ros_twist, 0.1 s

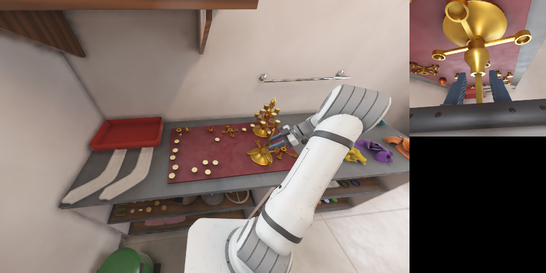R 524 -198 129, 4 71 -71, -100 6 0, 36. Base. Camera 5 153 691, 71 2 -70, 3 -100 0

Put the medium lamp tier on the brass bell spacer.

twist: {linear: {x: 0.043, y: -0.180, z: 0.003}, angular: {x: -0.02, y: -0.01, z: 0.08}}
gripper: {position: 0.047}
cmd_vel: {linear: {x: 0.000, y: 0.000}, angular: {z: 0.00}}
